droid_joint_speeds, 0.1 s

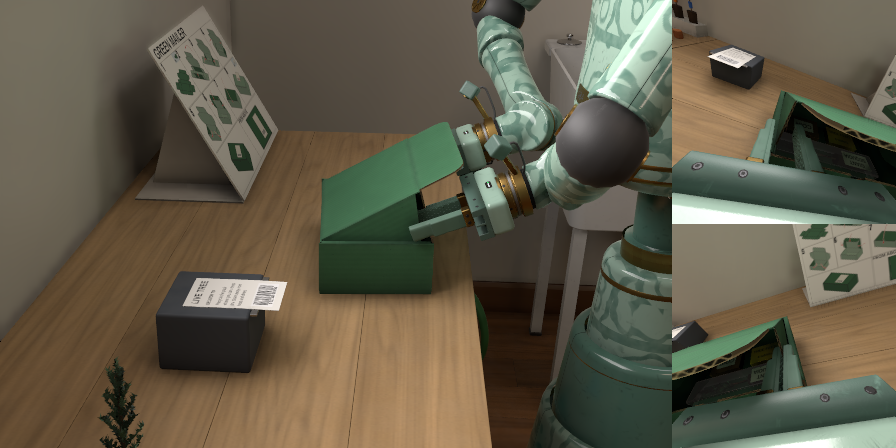R joints 43 31 -111 108 -3 -110 153, 382 -121 901, 94 0 -34, -3 -100 -7, 2. L joints 43 28 -112 107 0 -113 155, 379 108 898, 94 1 -35, 4 -100 8, 26. Torso joints 444. Base. Camera 483 1293 1391, 1 -92 -38, -100 -1 0

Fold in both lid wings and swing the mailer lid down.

[0.00, 0.00, 0.00, 0.00, 0.00, 0.00, 0.00, 1.00, -0.22, 0.07, 0.09, 0.28, -0.06, -0.28, -0.07, 0.76, 0.000, 0.000, 0.000, 0.00]
